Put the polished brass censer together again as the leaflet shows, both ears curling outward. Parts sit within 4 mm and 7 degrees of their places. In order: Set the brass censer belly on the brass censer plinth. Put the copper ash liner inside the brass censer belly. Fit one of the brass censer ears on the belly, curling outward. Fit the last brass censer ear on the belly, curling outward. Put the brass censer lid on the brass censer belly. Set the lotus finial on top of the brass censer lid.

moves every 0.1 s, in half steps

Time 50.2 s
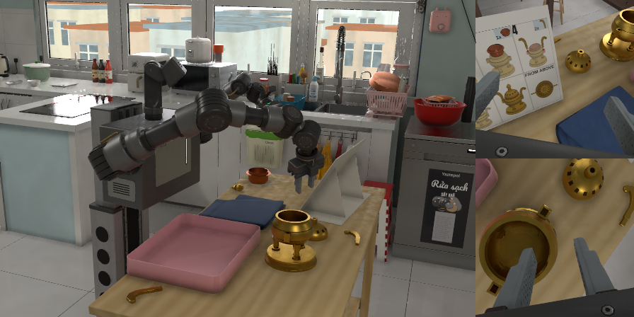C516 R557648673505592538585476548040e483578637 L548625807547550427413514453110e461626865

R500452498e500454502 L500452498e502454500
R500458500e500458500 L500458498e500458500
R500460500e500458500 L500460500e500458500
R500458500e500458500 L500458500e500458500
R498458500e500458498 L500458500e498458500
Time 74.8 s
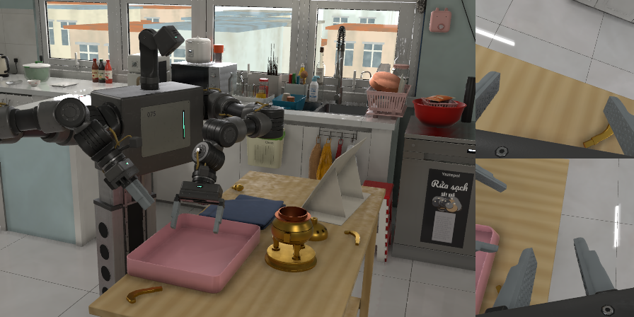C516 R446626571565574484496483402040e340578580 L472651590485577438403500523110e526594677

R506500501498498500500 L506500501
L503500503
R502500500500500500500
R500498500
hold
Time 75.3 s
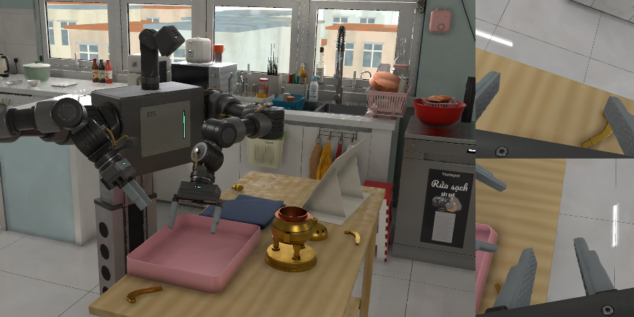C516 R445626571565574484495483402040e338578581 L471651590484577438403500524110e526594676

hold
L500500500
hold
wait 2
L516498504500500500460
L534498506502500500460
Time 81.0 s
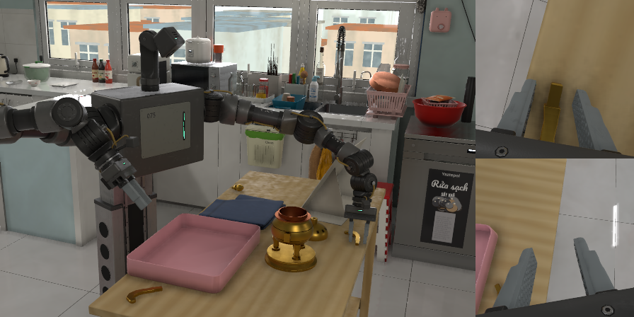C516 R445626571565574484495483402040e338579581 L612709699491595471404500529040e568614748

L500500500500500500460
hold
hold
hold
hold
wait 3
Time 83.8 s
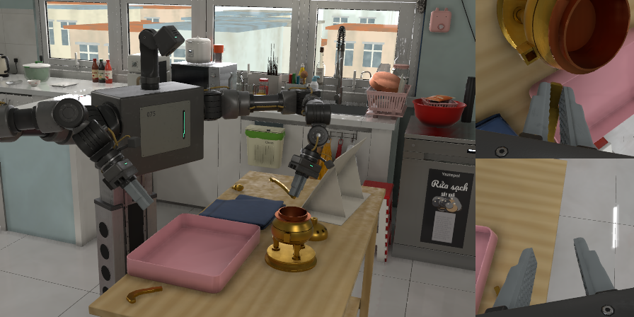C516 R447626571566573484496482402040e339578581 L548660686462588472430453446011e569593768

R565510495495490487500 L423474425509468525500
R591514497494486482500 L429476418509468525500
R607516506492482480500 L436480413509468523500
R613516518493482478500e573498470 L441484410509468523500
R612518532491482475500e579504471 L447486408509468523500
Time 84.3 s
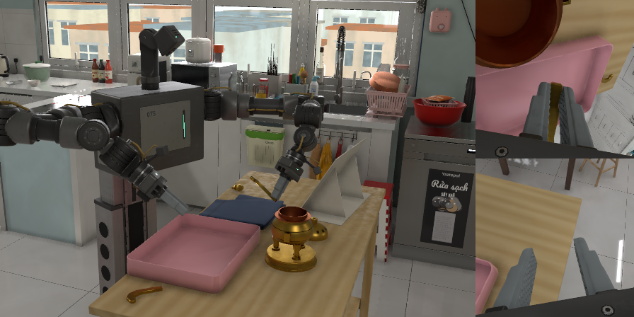C516 R472630573579561490506476403040e354577574 L531655664454582467460447425011e569596751

R607520543491480475500e582518472 L454486405507468522500
R600522554491480475500e580528475 L463490401507466522500
R596524563491480475500e581534478 L471494397507466522500
R588526574491482475500e580542482 L484496394507468522500
R581528583493482476500 L493496396508468520500
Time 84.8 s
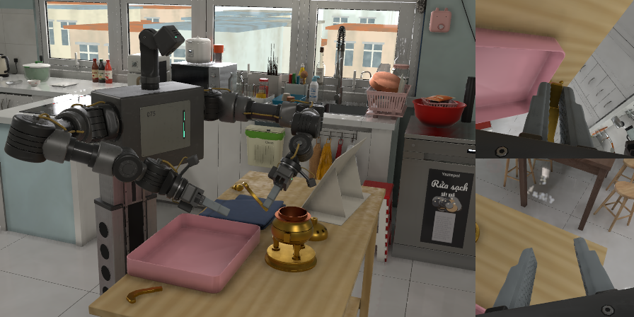C516 R497637589590543501517466407040e376583568 L524653638449576459494449414011e566601730

R570530588493482476500 L506498403508470518500
R559528590493482478500 L513498411506472518500
R542528584492484480500 L520500423507476516500
R530524573494486482500e549558503 L521500437505480513500
R518518554497490487500 L519500455502484509500
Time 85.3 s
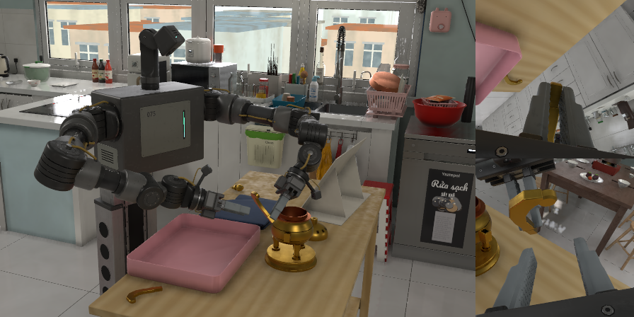C516 R510644609595528512523458412040e393599567 L527653617448571452520456412011e559603714

R509508533498494491500 L513500472501490506500
R502504519
L501498496500498500500
L500498500
hold
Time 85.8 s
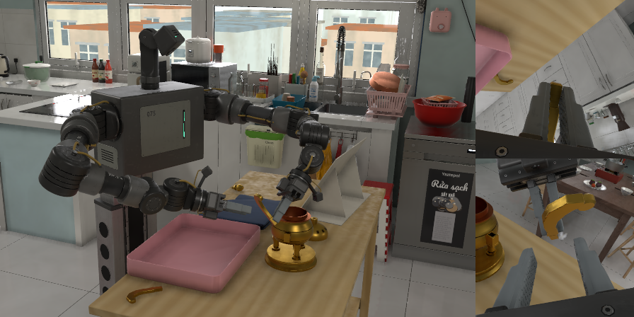C516 R510645612596525513523457413040e396603568 L529653614449571451524457413011e558603711

R502500500
R512504503 L500498502500500502500
R523508507
R537510511499498498500
R544512512
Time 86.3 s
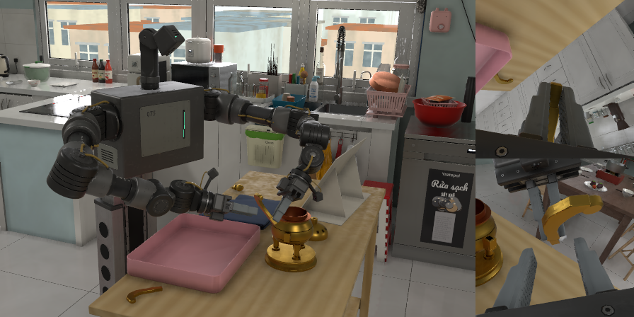C516 R516646614596525514524456413040e400605568 L529653615449570451524457413011e558603711

R545512510 L500500500
R537508509
R523506505
R512504503
R504500501
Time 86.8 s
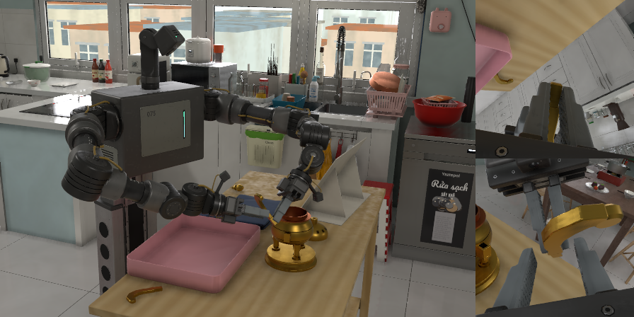C516 R523648615596524514524456413040e408607570 L529654615449570451524457413011e558603711

hold
hold
R500500500500500500460
hold
hold
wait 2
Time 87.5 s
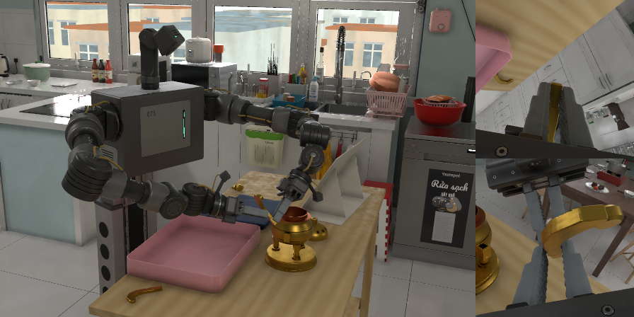C516 R523648615596524514524456413015e408607570 L529654615449570451524457413011e558603711

hold
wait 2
L500498500500500500523
hold
R500500502
L500500502
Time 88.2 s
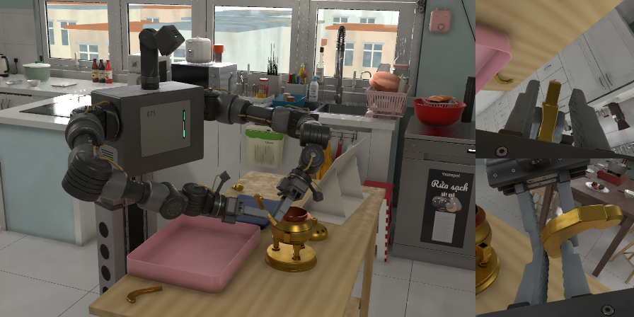C516 R523649615596525514524456413014e408607570 L529653614449570451524456413035e558603711

hold
hold
L503498503
L509492506
L525478518500500500510
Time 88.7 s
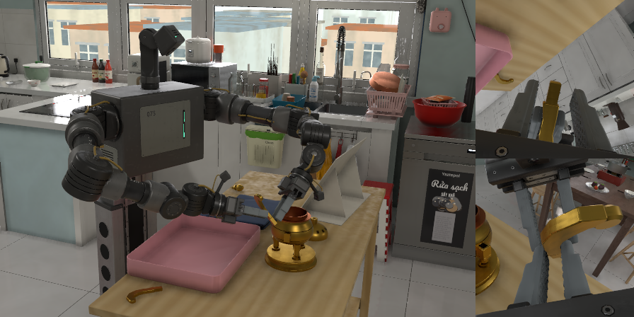C516 R523648615596524514524456413014e409607570 L530652615449570451524457413034e558603712

L540460530
L549452538
L541458534
L528472523
L512486509
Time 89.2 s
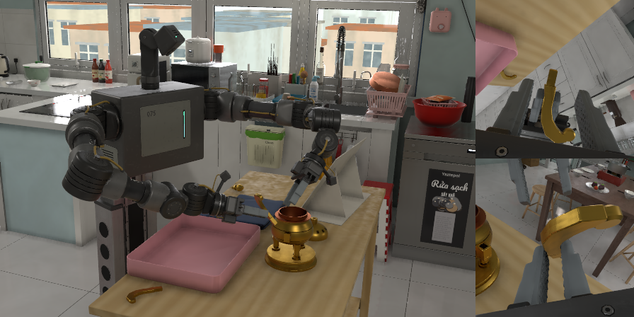C516 R523648615596525514524456413014e409607570 L540643623449570450524456413044e562596718

hold
hold
hold
L506498508499502496500
L515498514498506489500
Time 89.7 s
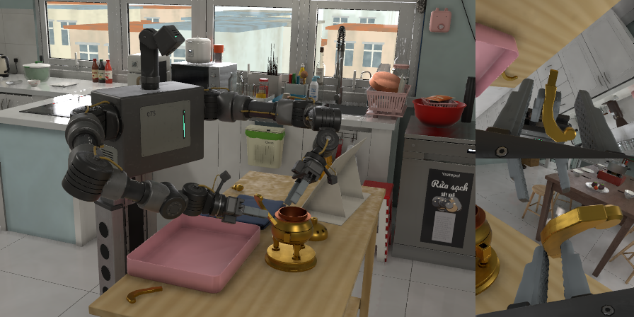C516 R523648615596524514524456413014e409607570 L541643624450571451522456413044e562596719

L528498523498510481500
L538500529498514473500
L547500536495516468500
L551500538496516466500
L552502541496516466500
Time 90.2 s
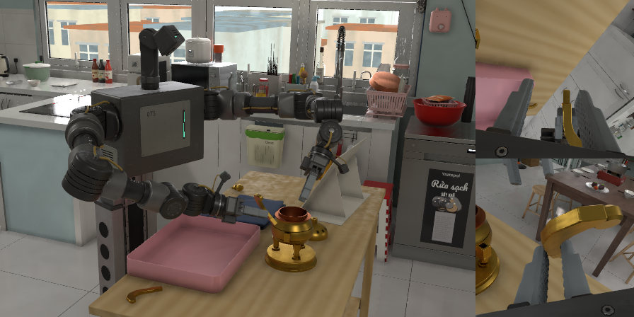C516 R523648615596524514524456413014e409607570 L552643632463581454498450413044e564589724

L553502539497518467500
L551502536496518466500
L551504536496518464500
L551506538496516464500
R500498502500502500500 L553504539496516466500
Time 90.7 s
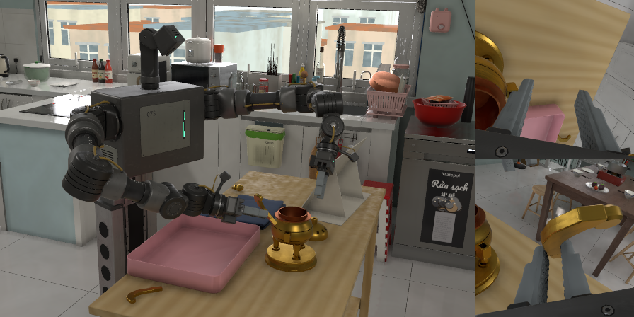C516 R523648615596524514524456413014e409607570 L566644642483588455469452418044e566584732

R503498507501504502500 L553506539497518467500
R509500514504508507500e525488506 L551508536497518467500
R517500524509514512500e541476509 L549510536497516467500
R523502534514520518500e558468516 L546508533497514470500
R527502543518524521500 L535508527497510477500e503494530
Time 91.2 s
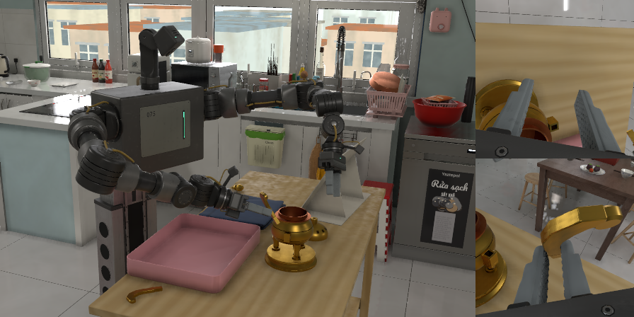C516 R527649621594534505517466407014e417603573 L578646651502589454445462425044e567582742

R526504545517526523500 L523506518497506485500
R525506545517526524500 L511502507497504493500
R525508543517526524500
R527508543517528523500
R527510543517528523500
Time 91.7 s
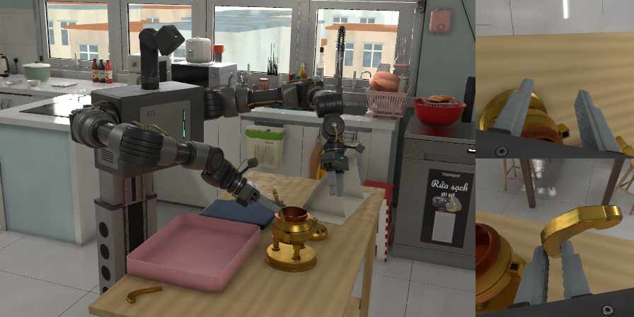C516 R534651633585552491500483401014e440591584 L580647653504588453442464427044e568582745

R525512545517528524500
R523514544519528525500
R522516546519528525500
R521518544517526523500
R518522539514522520500
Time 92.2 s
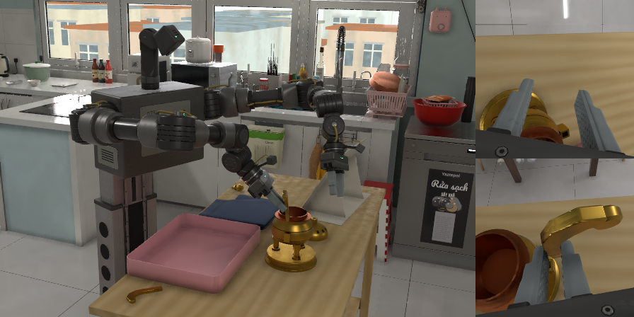C516 R540656644569571483479497402014e460587604 L580647653504588453442464427044e568582745

R514528530513518515500
R508532518508512510500
R502532509
R500526502
R500516500
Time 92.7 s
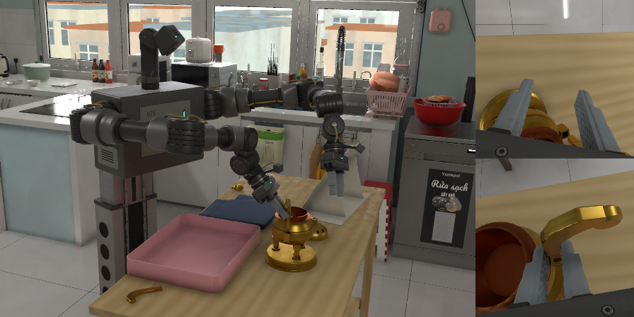C516 R542663648563576482472500404014e465591612 L580647653504588453442464427044e568582745

R498508500
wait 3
R500498500
hold
R500502502502500500500
R497506503
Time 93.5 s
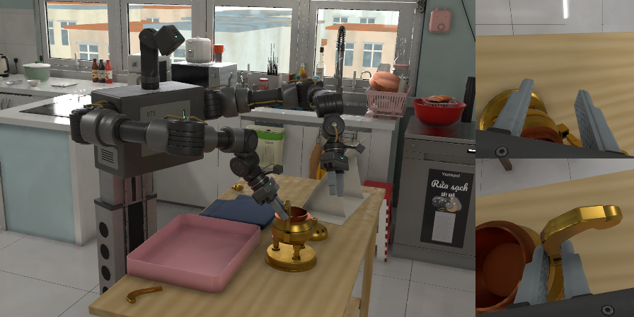C516 R542664648562576482472500404014e465592611 L580647653504588453442464427044e568582745

R498506501502500500500
R498506501
R500508500
R500512500
R500516500e500506502
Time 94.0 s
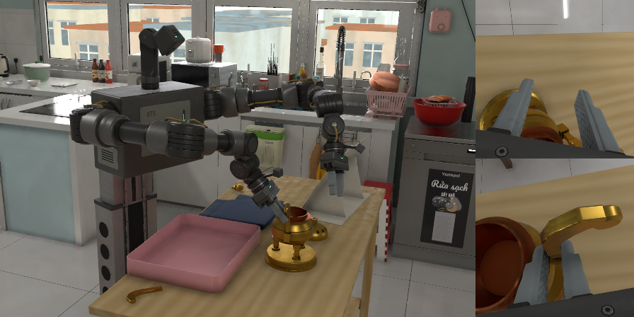C516 R542667648562576483472501404014e465594611 L580647653504588453442464427044e568582745

R498520501e502510500
R498522500e502510500
R498522500e500516498
R500514500e500512500
R500506500e500508500
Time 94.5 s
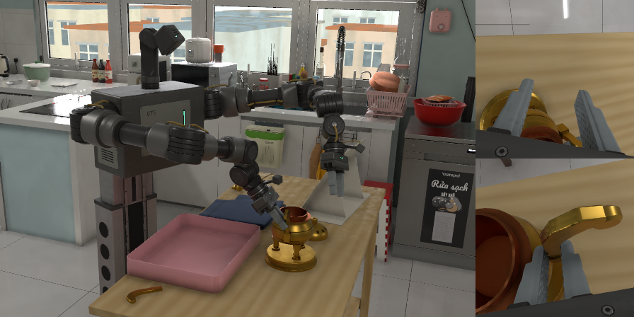C516 R542672648562576483472501404014e465597611 L581647653504588453442464427044e568581745

Re502502499
hold
hold
hold
R498500500500500500510
R498500500500500500505
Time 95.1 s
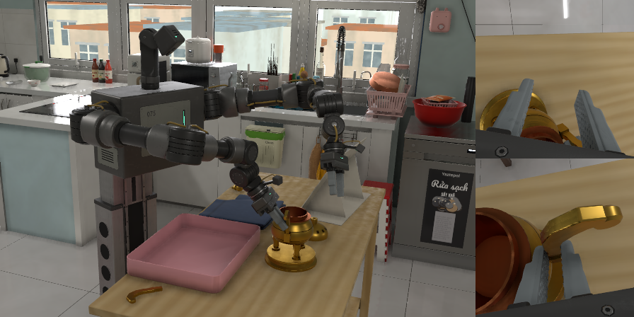C516 R542673648562576483472501404014e465597611 L580647653504588453442464427044e568582745

hold
hold
R498500501
R491500504
R480498506
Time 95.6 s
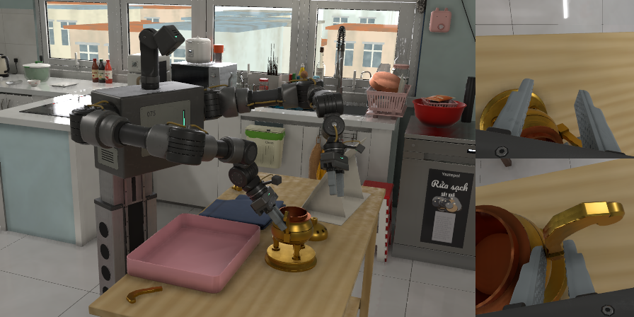C516 R540673648562576483472501404019e465597611 L580647653504588453442464427044e568582745

R469496509
R457484510500500500524
R445464514
R447452514e500448502
R456450512500500500500e500430508
